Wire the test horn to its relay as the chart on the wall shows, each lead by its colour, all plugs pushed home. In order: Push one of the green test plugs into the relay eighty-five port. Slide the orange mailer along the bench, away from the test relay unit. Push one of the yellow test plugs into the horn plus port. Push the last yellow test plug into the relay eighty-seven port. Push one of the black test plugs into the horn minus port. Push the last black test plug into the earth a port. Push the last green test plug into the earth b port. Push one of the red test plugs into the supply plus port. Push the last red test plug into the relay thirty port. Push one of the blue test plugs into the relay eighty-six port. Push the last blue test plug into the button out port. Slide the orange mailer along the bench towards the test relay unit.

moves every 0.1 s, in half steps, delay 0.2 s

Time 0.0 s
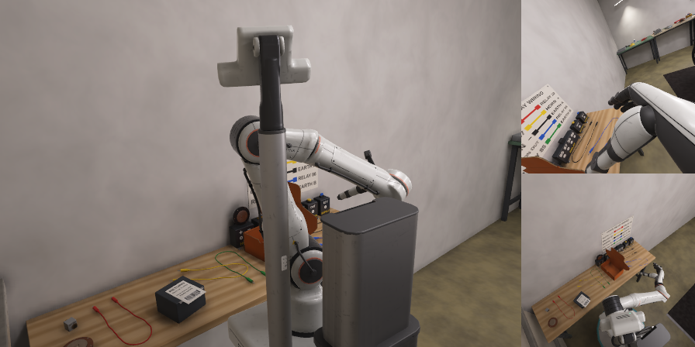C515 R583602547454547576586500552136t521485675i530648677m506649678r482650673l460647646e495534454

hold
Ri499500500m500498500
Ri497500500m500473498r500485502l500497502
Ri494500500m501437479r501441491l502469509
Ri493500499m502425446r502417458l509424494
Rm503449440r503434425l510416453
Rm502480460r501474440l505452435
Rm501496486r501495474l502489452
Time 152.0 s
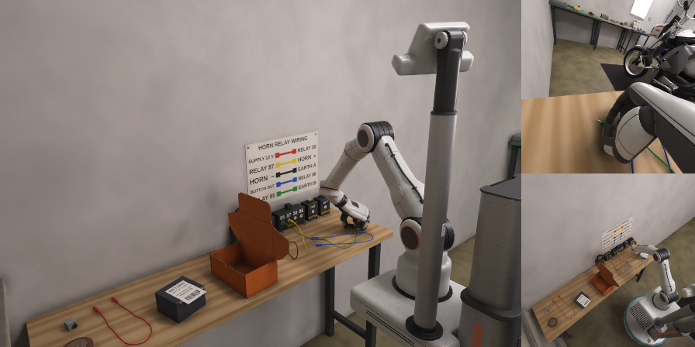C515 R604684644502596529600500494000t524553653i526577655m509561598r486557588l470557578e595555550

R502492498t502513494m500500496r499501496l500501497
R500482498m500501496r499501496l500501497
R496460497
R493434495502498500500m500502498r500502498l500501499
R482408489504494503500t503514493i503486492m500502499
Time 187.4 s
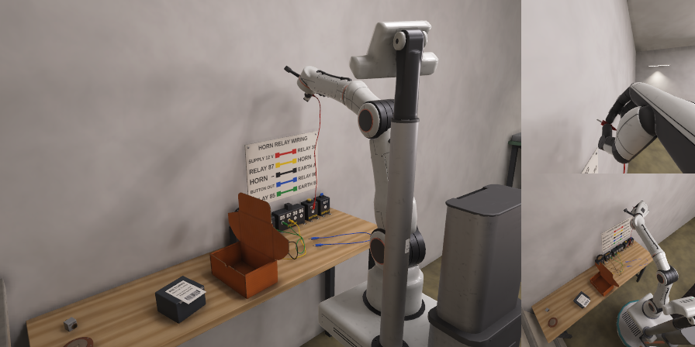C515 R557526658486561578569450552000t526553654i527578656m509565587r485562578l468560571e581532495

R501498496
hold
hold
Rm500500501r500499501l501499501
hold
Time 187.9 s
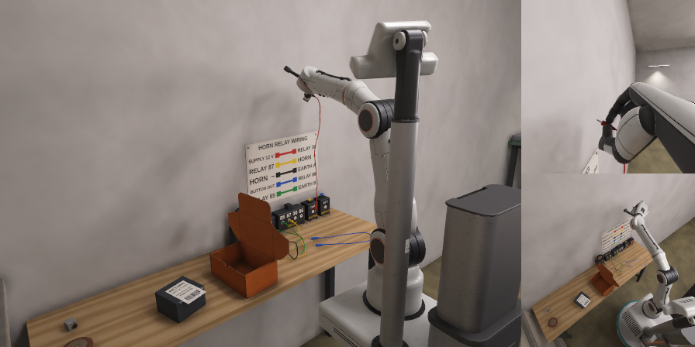C515 R557526658486561578569450552000t525553654i526578656m509564588r485562578l468560571e581532495

R502500498
R505516497
R507534495498500502500
R517554495494502501500
R528570492490504500500t501514493i502488493
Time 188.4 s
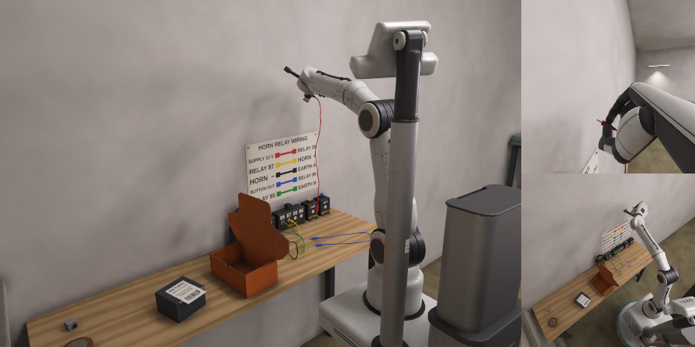C515 R557527657486561578569450552000t525553654i526578656m509564589r486561579l469559572e581532494

R540588488486504502500t501512494i502489494
R549598486483504503500t501514493i502488493
R551602486481506503500t501514492
R551606486481506503500t501517491i503485491
R551604484484506501500t502520489i504482489
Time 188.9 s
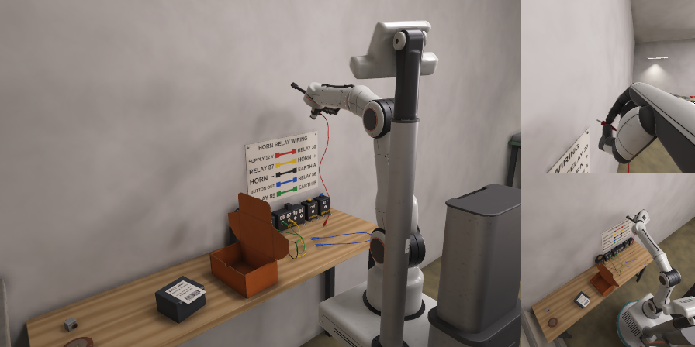C515 R566549655487569572572457554000t525553654i526578656m509564589r486561579l469559572e584531491

R551602484484506501500t501517491i503485491
R551604484482506501500t502520489i504482489
R553606484482506501500t503522487i505480487
R551606484482506501500t503525485i505477485
R547604485482506501500t504528482i506475482
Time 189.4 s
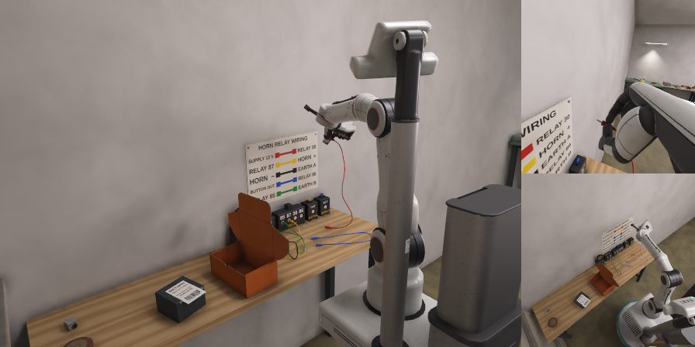C515 R580579651489579561576467557000t525553654i526578656m509564589r486561579l469559572e585531490

R542606491482504501500
R539610498481504503500
R529610509481504503500t503525485i505477485
R519610519483504503500t504527483i506475483
R507610532483502503500
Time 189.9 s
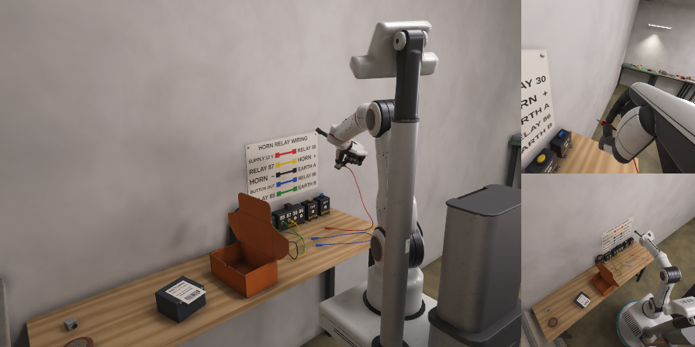C515 R592610648489588546579479558000t525553654i526578656m509564589r486561579l469559572e586532498

R500610538484500501500
R495608542486500502500
R493610545487500504500
R491606545487500504500
R489604545489500502500
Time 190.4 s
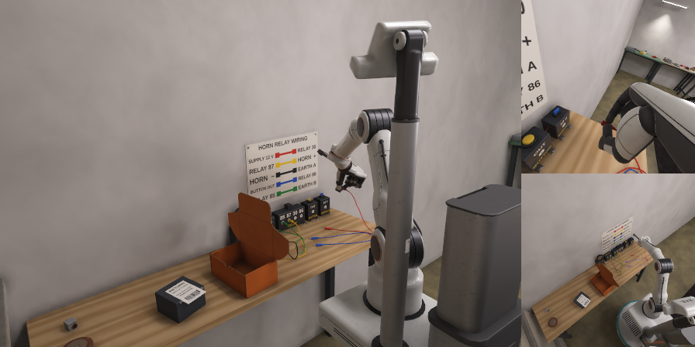C515 R594642657487594531580491560000t525553654i526578656m509564589r486561579l469559572e585542520

R485590544492500501500
R481570539496500501500
R480546533500500502500
R484528526500500500500
R490508514
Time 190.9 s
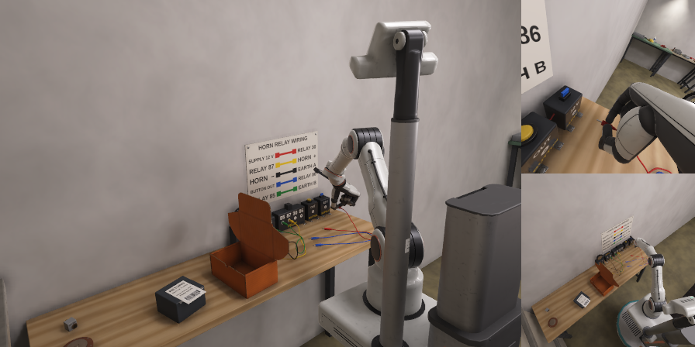C515 R590669669484597521580500560000t525553654i526578656m509564589r486561579l469559572e584560540

Rt503526483i505476484
Rt502523485i504479486
Rt502519488i504482489m500501498r500501498l500501499
Rt501515491i502486492m500501497
Rt501512493i502489494m500500499
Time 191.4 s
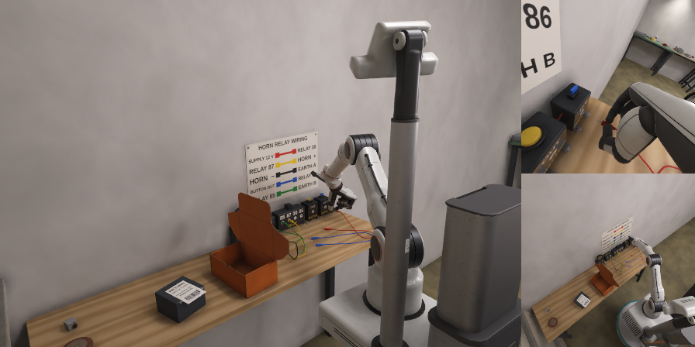C515 R588673672484597520580500560000t525553654i527578656m509564589r486561579l469559572e582564544

hold
hold
Rm500500502r500500501l501500501
hold
hold
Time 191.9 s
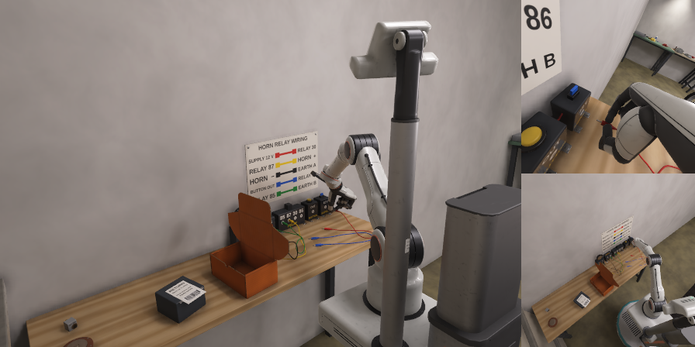C515 R588673673484597520580500560000t525553654i527578656m509565587r486562578l468560571e582564544

hold
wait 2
R492498511504500503500
R484498522507498505500
R482500523507498505500
R485500520506500503500t501513493i501488493l501499501
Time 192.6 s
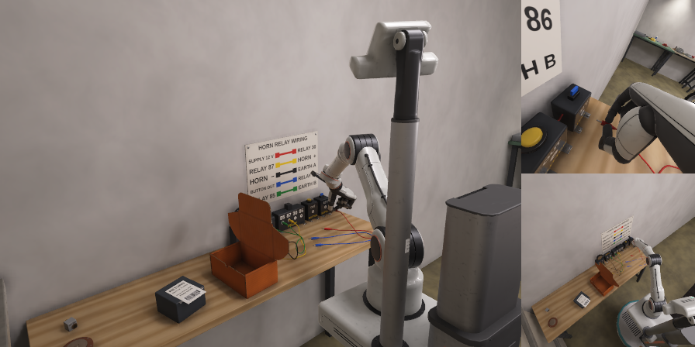C515 R587673674483596521580500560000t525553654i527578656m509565589r486562579l468560571e582565545

R487498518t501512494i501489494
R490496513t501512493
R492498509
R495498505
R495496505
